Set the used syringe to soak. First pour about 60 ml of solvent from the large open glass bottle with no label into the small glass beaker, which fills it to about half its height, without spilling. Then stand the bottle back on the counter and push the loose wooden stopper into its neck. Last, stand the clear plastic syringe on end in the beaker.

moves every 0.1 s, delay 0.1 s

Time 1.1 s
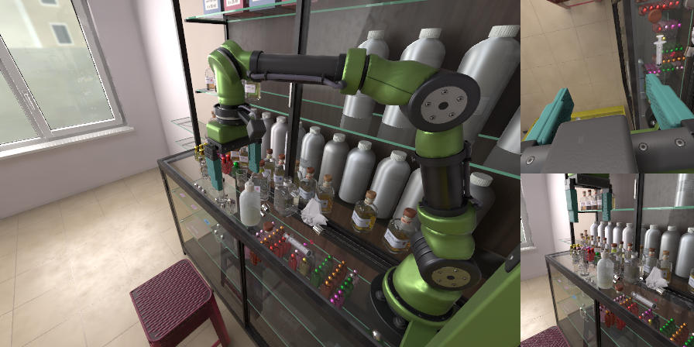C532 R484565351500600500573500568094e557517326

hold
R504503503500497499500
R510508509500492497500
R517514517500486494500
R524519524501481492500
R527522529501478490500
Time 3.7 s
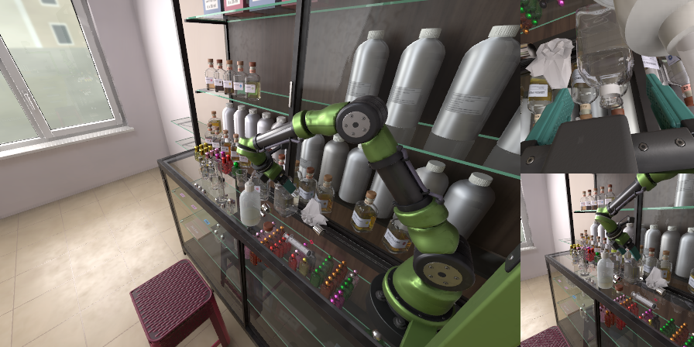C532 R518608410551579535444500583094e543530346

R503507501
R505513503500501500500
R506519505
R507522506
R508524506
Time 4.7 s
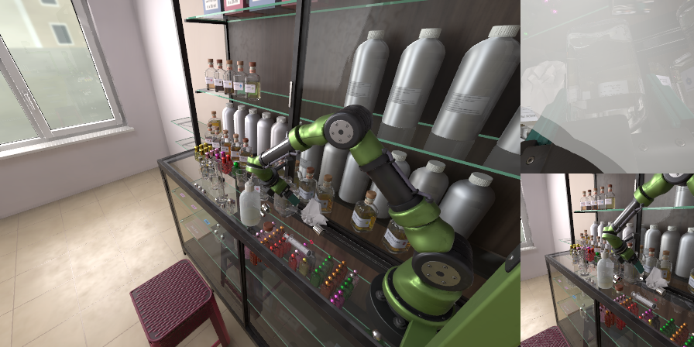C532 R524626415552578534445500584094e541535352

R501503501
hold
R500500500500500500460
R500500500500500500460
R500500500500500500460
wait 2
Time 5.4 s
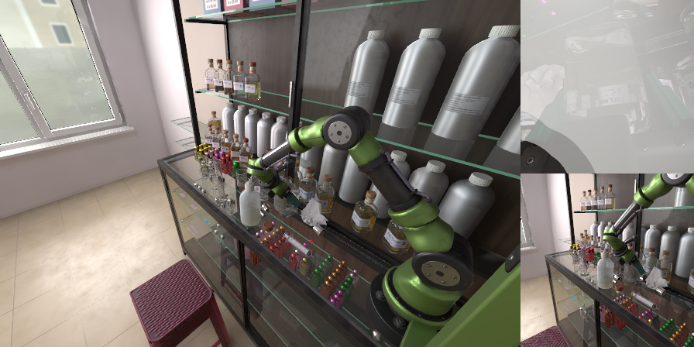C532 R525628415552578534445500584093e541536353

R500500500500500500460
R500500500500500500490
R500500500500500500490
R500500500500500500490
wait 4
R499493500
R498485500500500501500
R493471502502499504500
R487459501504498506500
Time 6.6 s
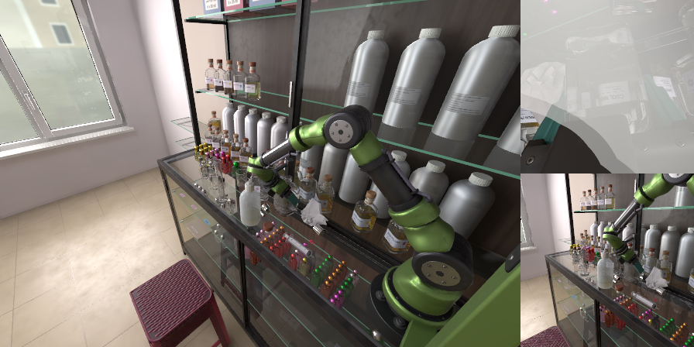C532 R524626415552579534445500584082e541535352

R480452500506497508500
R477450501506496509500
R476450501506496510500
R476451501507496511500
R476451501507496511500
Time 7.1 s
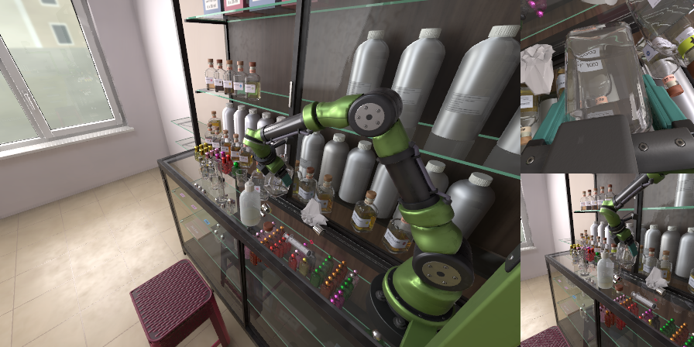C532 R514602415537582544442484580082e549526344

R475453503507496511500
R472461512507496511500
R469472523507495512500
R467482533507495513500
R464488539508494514500
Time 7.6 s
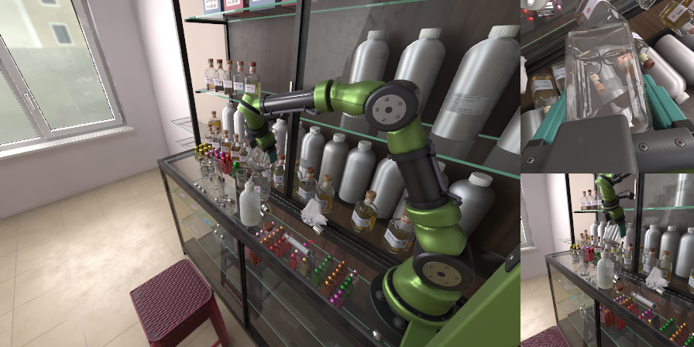C532 R500580420515581556442462572082e552523341

R463491543508494515500
R463492543508494515500
R464494540507494514500
R467498535506494513500
R475504525504495510500
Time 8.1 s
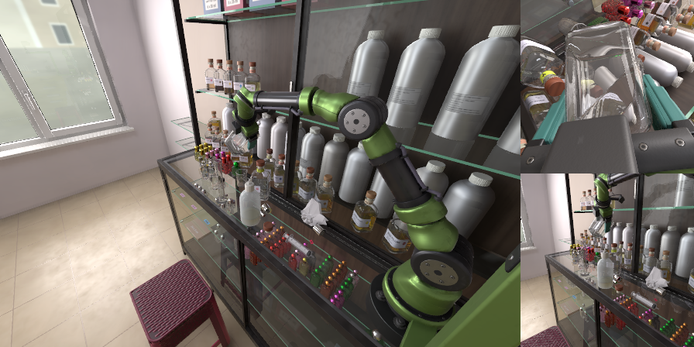C532 R480576442488574566448439559082e546532353

R483507515501497507500
R491505506500498504500
hold
hold
hold
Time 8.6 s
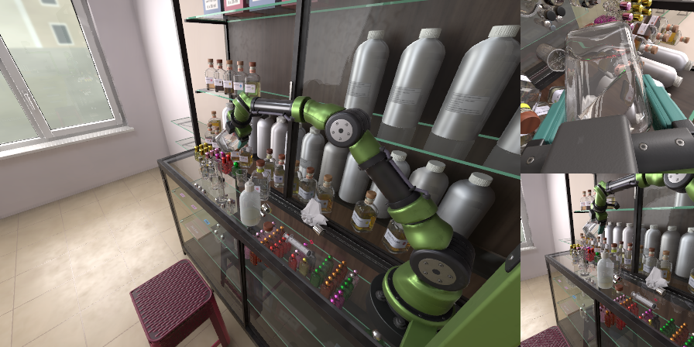C532 R472579449477570567452432555082e543538359

R496504502500499502500
R491510505499498504500
R486517507499496506500
R482521509499495507500
R480525509497494508500
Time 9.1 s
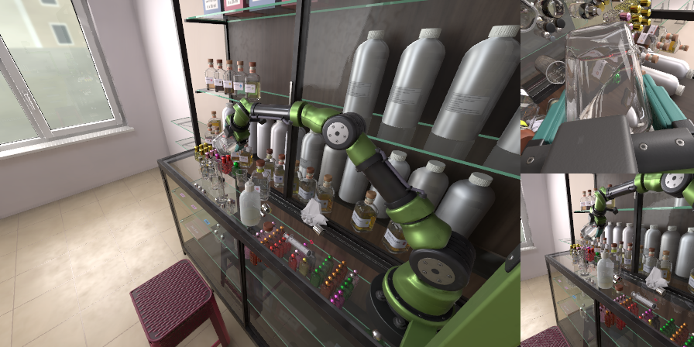C532 R468585452470570565453430554082e543541361

R480525510497494509500
R480524510498494509500
R479524510498494508500
R479524510498494508500
R480523509498494508500
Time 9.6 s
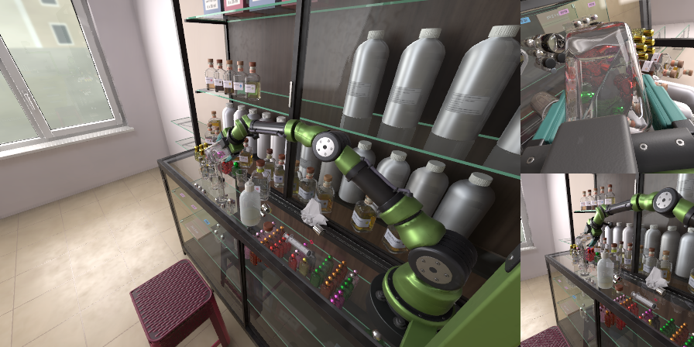C532 R457599457453567557458426553082e541554371

R484518508498496507500
R489512506499497505500
R493505503500498505500
R497501501500499506500
R499500500500500507500
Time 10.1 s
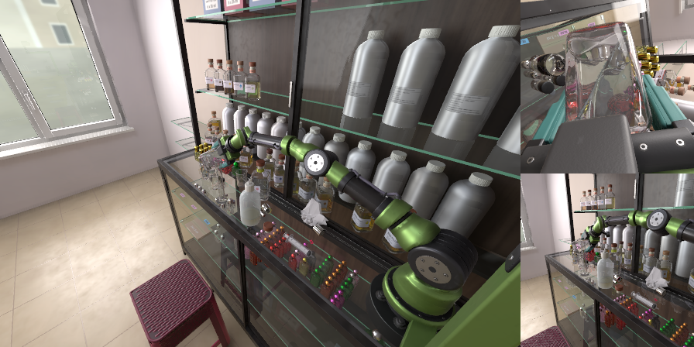C532 R450608461443563552463423552082e538569376

R498500499500500508500
R498500499500500509500
R498500500500500508500
R498500500500500507500
R496500500500500506500
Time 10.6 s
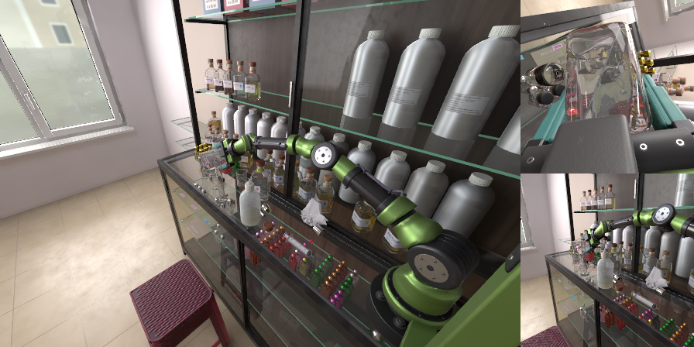C532 R449609460434555552474419552082e543565378

R494499500500500505500
R492499500500500505500
R492499500500500505500
R493500499500500505500
R495499500500500505500
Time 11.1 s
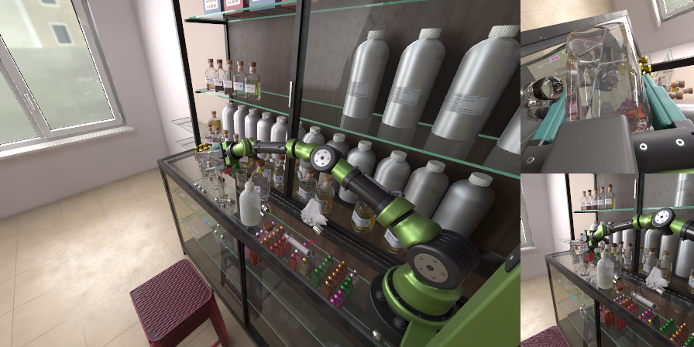C532 R446609460430549552481417552082e543568379

R497500500500500504500
R498499500501500504500
R499499500500500503500
R500499500500500502500
R500498500500500502500
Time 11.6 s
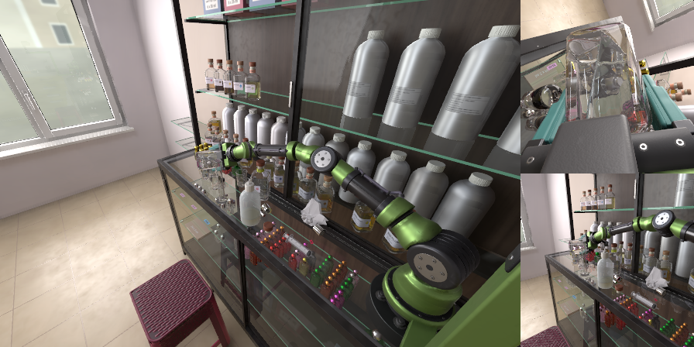C532 R444610460427544552486416552082e544570380

hold
hold
hold
hold
hold
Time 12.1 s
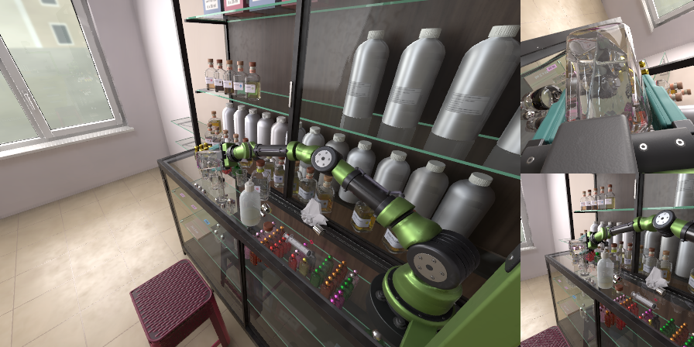C532 R444610460427544552487416552082e544570380

hold
hold
R499498500500499501500
R499498499500498502500
hold
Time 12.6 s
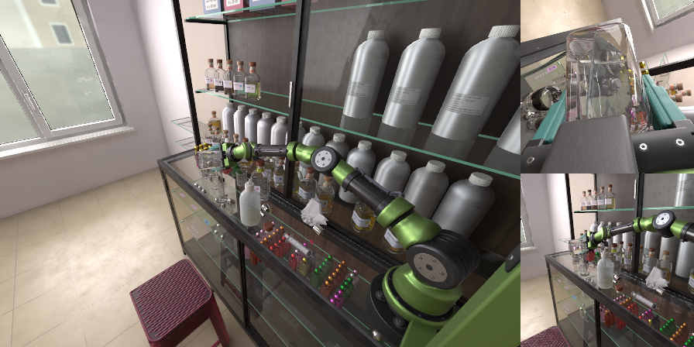C532 R444610460426544551487416552082e544571381

hold
hold
hold
hold
hold
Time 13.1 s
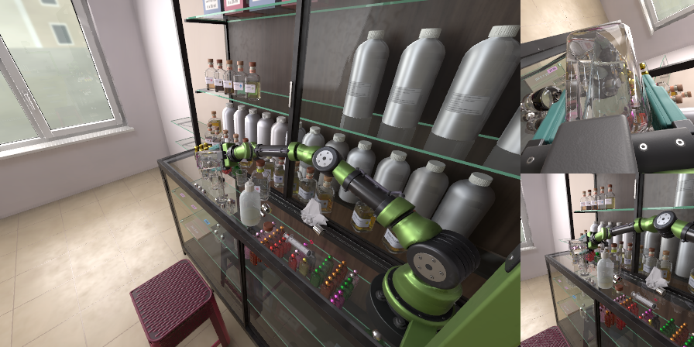C532 R444610460425543551487416552082e545571381

hold
hold
hold
hold
hold
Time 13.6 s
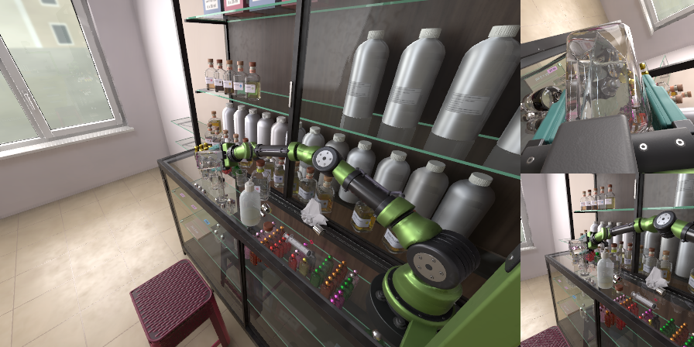C532 R444610460425543551487416552082e545571381

hold
R501499501
R502499501
R504498500500500499500
R506497500500500497500
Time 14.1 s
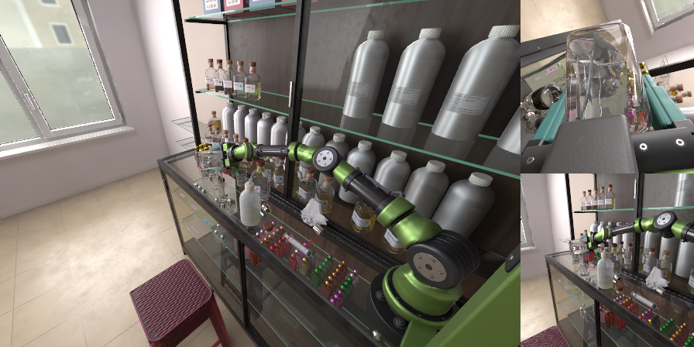C532 R445610460425543550487416552082e546571381

R509496500500500495500
R510496500500500493500
R508496500500500491500
R506495500501500490500
R504495500501500489500
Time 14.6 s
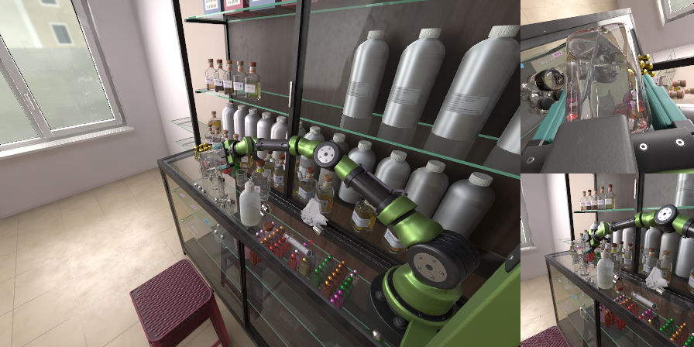C532 R449609460433555550473419552082e545566379

R503495501500500490500
R502496501500500492500
R502495500501500493500
R506490498502502494500
R510483495502505494500
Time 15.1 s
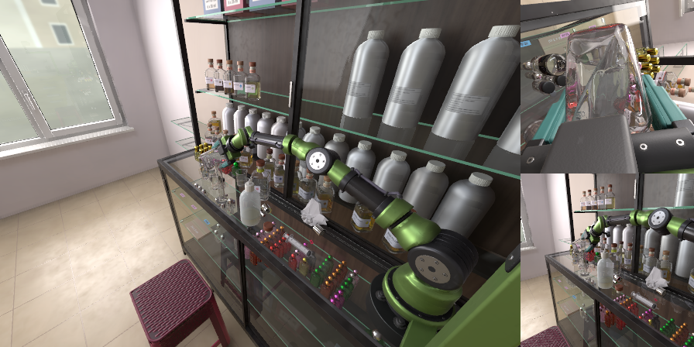C532 R451607460443564551461424552082e540568377

R517475492503507493500
R522469488503507492500
R526465488504507491500
R526465488503507491500
R526466487503507491500
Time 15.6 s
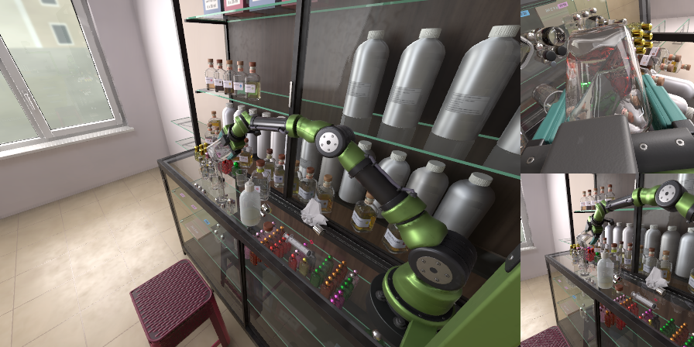C532 R462592455460568561456427553082e542550368

R525467488503507491500
R520472490503506493500
R514480493502504495500
R507490496501502497500
R502495499
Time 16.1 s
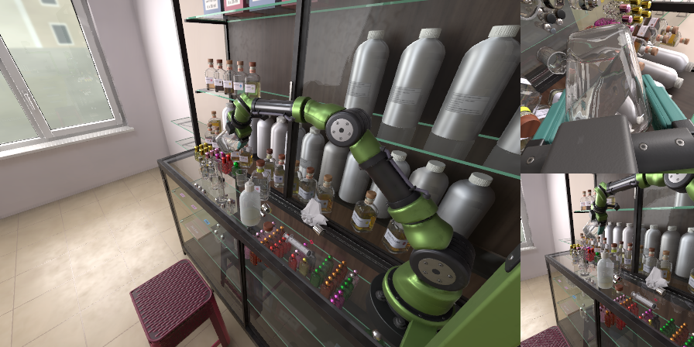C532 R472579449476570567452431555082e544538359

hold
hold
hold
R507499491500501498500
R515499481498503495500
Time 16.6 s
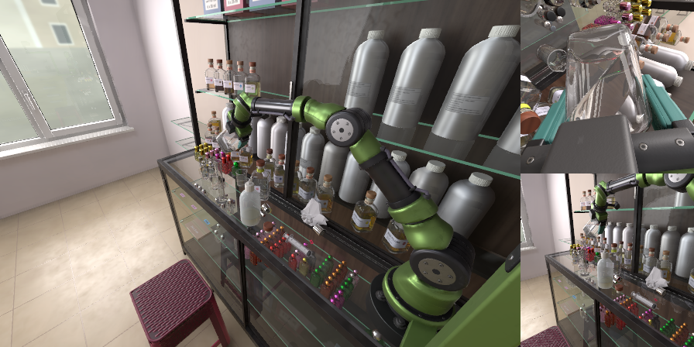C532 R473579449477570567452432555082e544538359

R523497470496505492500
R530498463495506490500e514477479
R534500461495505489500
R537502462495504489500
R539504464495503488500
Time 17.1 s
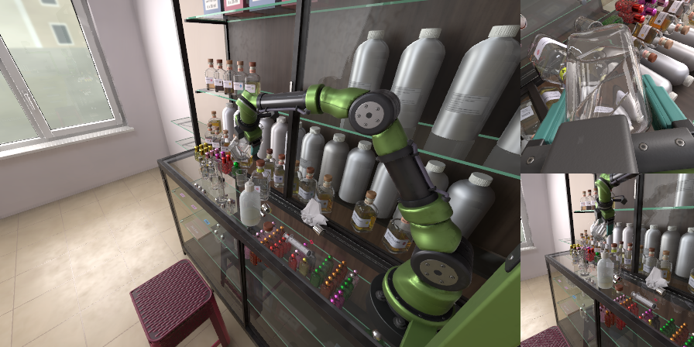C532 R487579432495578563446445564082e550527349

R540507467494503487500
R538513472494503487500
R535521477494503488500
R530532485493504488500
R524541492492505488500
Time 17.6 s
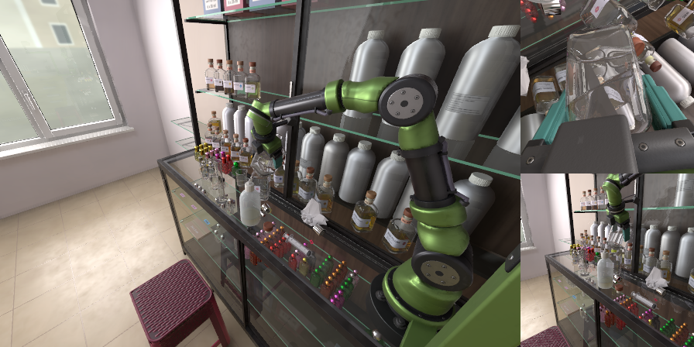C532 R507587417516583554440465572082e557520340

R521546496492505488500
R521545497493505489500
R521545496493506489500
R520544496492505489500
R516539497493504491500
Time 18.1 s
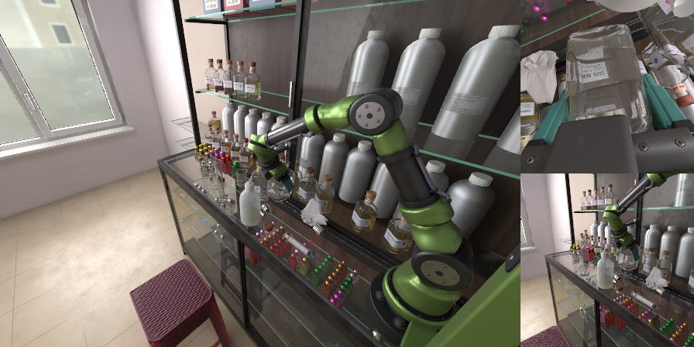C532 R519612415539583539443490581082e549526347

R512532498495504493500
R507523499
R503515499
R500509499500500500500
R499506499
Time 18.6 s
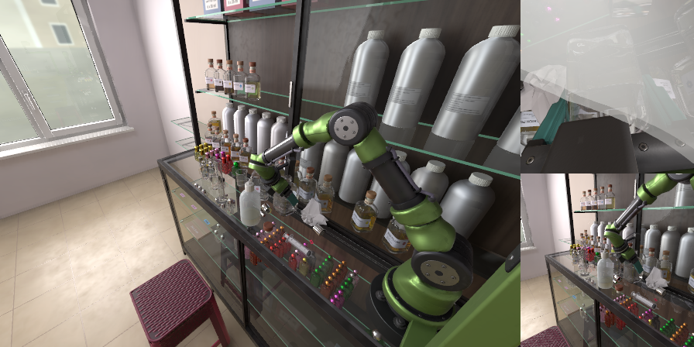C532 R524627414548582532446499584082e543534353

R499502500
R500501500500500499512
hold
hold
hold
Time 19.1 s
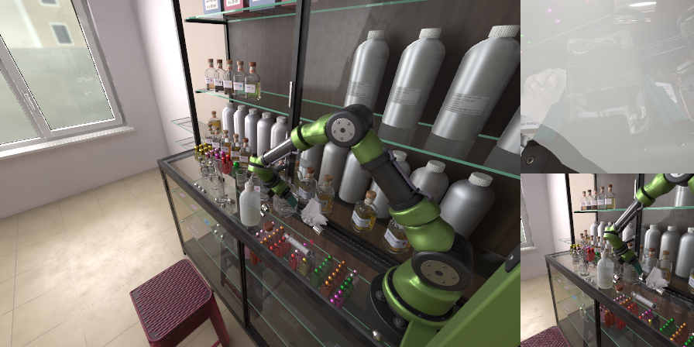C532 R523628414548582532446500584088e542535354

hold
hold
hold
hold
R497492498
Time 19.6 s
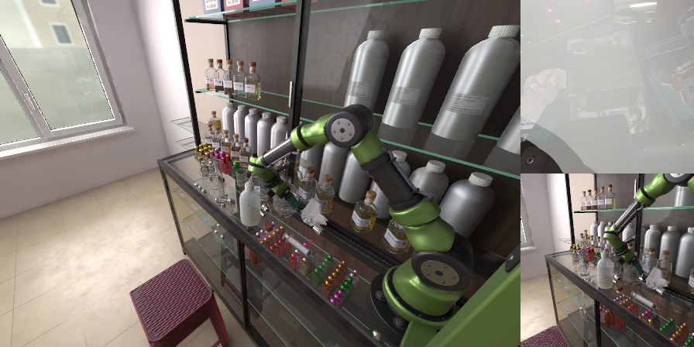C532 R523628414549582531446500584094e542535354

R492482495
R487471492
R485465488500499501460
R486467482500495502500
R488474476500490503500
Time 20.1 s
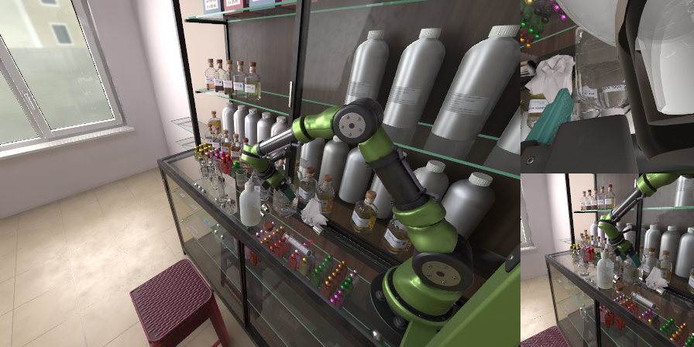C532 R518615410547582532444499583094e543531349

R492486475500489503500
R494497477500490503500
R495503478500491502500
R495504477500491502500
R492512471499488503500
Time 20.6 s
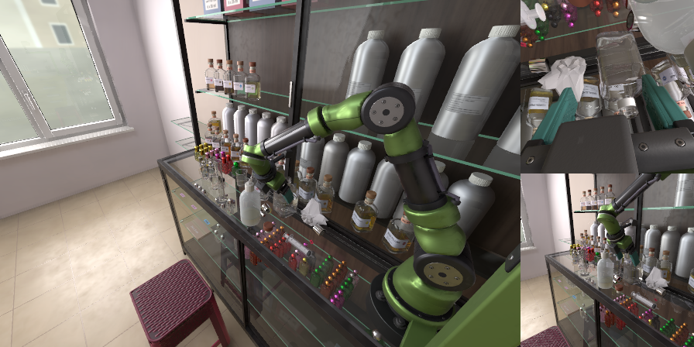C532 R514611397536584541430496571077e550523340

R488521466498486503500
R482527469497485500500
R478529478496485498500
R479525487497488498500
R484518494498492498500
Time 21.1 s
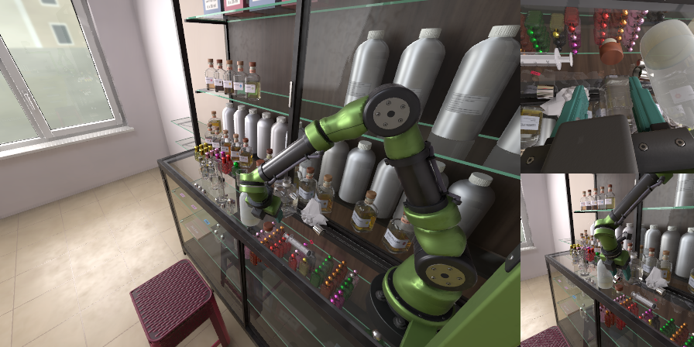C532 R505623382524586544414498550054e549523336

R490510498499496499500
hold
R500500500
hold
hold
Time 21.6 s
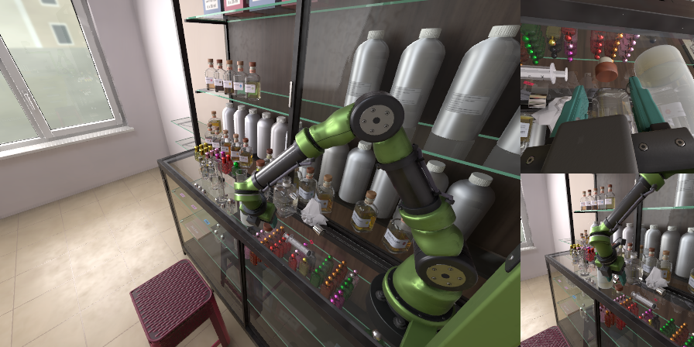C532 R502627381523587545411500546054e544526338

hold
R501503502
R501507503
R503512504
R504516506
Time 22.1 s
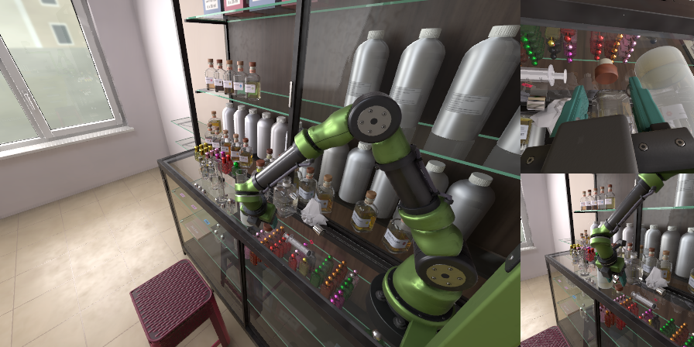C532 R502629382523587545411500546054e544526338

R504518507
R503517506
R503513504
R502509503
R501505502
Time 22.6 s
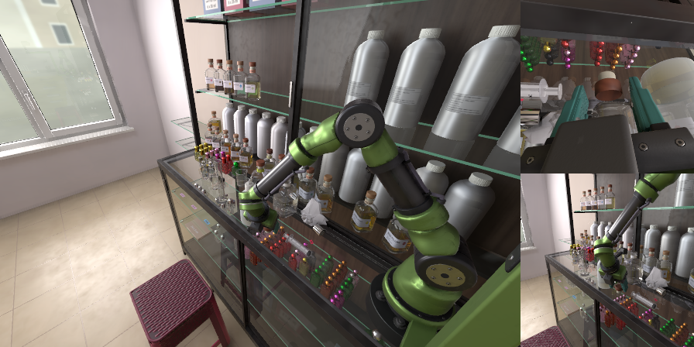C532 R504637385523587545411500546054e540530341

hold
hold
R500499500500499500460
R499499500500499500460
R499500500500500500460
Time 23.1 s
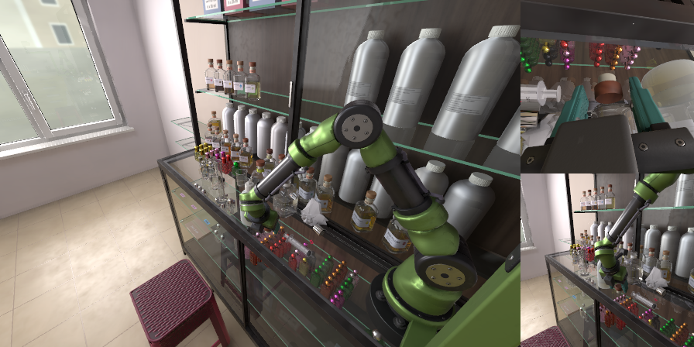C532 R504638385522587545411500545054e540530341

hold
R500500500500500500460
R500500500500500500490
R500500500500500500490
R500500500500500500490
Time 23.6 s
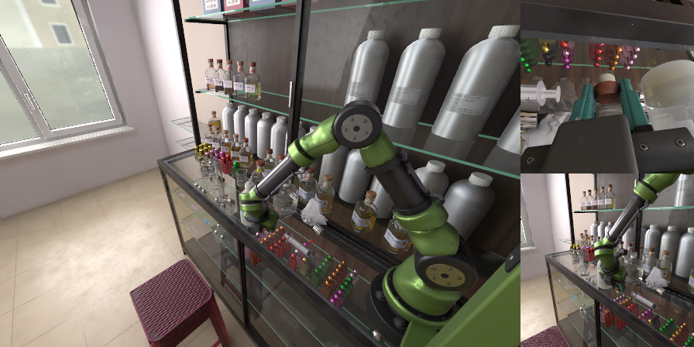C532 R504638385522587545411500545033e540530341

hold
hold
hold
hold
R501491500
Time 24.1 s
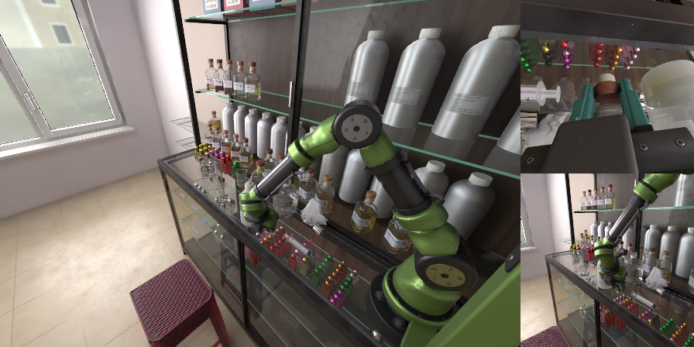C532 R504638385522587545411500545032e540530341

R502480501
R506469505500501500500
R511461508500502500500
R514456510501503500500
R515455512501503499500
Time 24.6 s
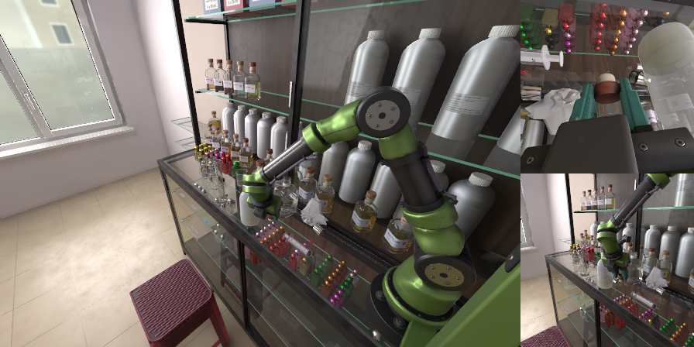C532 R507623388523587545412499547032e547524339

R515457515501503499500
R515459519501503499500
R514462526501504499500
R512467531500504499500
R513477533499505500500
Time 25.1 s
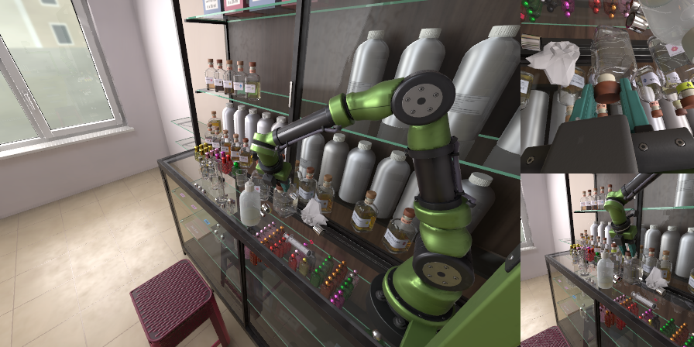C532 R515601398527586544415500552032e559518335

R514487532499506500500
R512496527500505501500
R509502519500504501500
R505503510
hold
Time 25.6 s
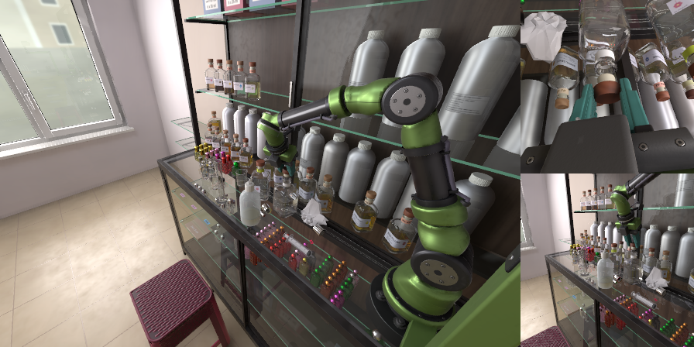C532 R521596412530587540420500560032e559520341

hold
R500500500
R500501500
R500505500
R500510500
